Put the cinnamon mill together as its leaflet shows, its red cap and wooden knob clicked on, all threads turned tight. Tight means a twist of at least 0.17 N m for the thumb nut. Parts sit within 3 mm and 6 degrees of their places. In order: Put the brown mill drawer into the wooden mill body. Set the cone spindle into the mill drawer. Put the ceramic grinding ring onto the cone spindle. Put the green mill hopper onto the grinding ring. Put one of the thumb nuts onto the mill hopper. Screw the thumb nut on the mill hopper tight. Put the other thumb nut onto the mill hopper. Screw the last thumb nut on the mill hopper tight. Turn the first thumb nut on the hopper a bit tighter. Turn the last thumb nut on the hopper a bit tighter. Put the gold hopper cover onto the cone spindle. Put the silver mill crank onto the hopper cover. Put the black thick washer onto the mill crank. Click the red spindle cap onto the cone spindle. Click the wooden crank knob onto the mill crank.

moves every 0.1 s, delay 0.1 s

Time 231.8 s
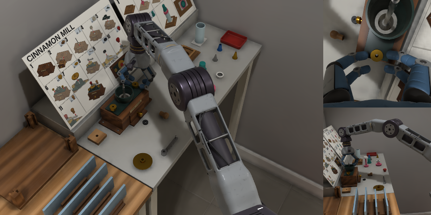C549 R476781521494598480404500529035t518475631i518526631m482523630r482476631e520712449

R500489500500501500500
R500478499501504500500
R501469494502512499500
R501466487503521498500
R501470479503527498500
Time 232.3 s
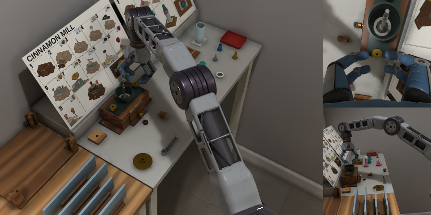C549 R476774520493598482407500536032t519476630i518524631m482523630r482476631e521709446

R501478474503530498500
R502487472502530499500
R502492471502530500500
R502496471502530500500
R501498471502530500500
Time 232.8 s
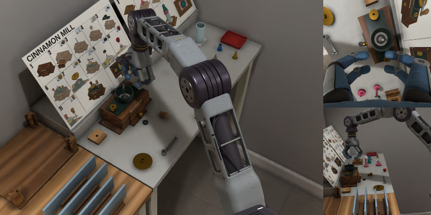C549 R476763506487599492441499581032t519476630i518524631m482523630r482476631e526689430

R502501472501529501500
R502501473501529502500
R502502473501530503500
R501504472501530503500
R502505471500530504500
